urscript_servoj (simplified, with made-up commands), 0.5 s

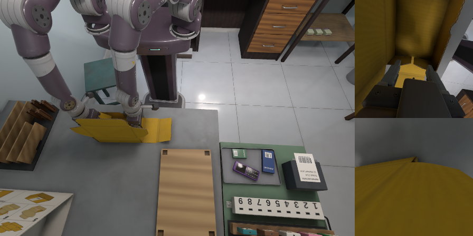R joints 5 42 40 81 27 20 -35, 436 -185 59, -1 16 -99, 8 -98 -16, 35. L joints -26 44 30 87 2 18 -62, 413 13 77, 0 -1 -100, -100 -6 0, 69. Torso joints 781. Base. Camera 730 231 799, -45 -6 -89, -10 99 -1
right: servoj([0.0825, 0.7374, 0.6980, 1.4149, 0.4720, 0.3537, -0.6109])
right: rq_move(160)
left: servoj([-0.4566, 0.7750, 0.5290, 1.5152, 0.0306, 0.3139, -1.0843])
left: rq_move(69)
set_torso([0.781])
set_base([0.000, 0.000, 0.0000])

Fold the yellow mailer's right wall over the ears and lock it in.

right: servoj([-0.0100, 0.7360, 0.7638, 1.4493, -0.1824, 0.0356, 0.1167])
right: rq_move(187)
left: servoj([-0.4558, 0.7916, 0.5317, 1.5051, 0.0317, 0.3065, -1.0855])
set_torso([0.780])
set_base([0.000, 0.000, 0.0002])
